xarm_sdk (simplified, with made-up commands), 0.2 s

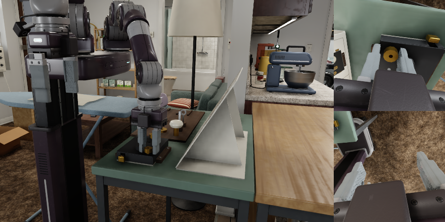R 190 -478 248, 1 1 -100, 0 -100 -1, 94. L 335 -271 48, 0 -1 -100, -99 15 0, 33. Base. Camera 532 -983 352, -19 95 -25, 98 20 1
right.set_servo_cartesian([189.7, -477.5, 248.1, -179.4, -0.4, 0.1])
right.set_gripper_position(850)
left.set_servo_cartesian([335.3, -271.3, 47.8, 180.0, -0.5, -98.5])
left.set_gripper_position(295)
base.move(0.0, 0.0, 0.0)

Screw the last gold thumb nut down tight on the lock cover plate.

right.set_servo_cartesian([190.1, -477.4, 248.1, -179.4, -0.4, 0.1])
left.set_servo_cartesian([334.1, -271.1, 47.6, 179.5, -0.6, -72.4])
left.set_gripper_position(300)
base.move(0.1, 0.0, 0.0)
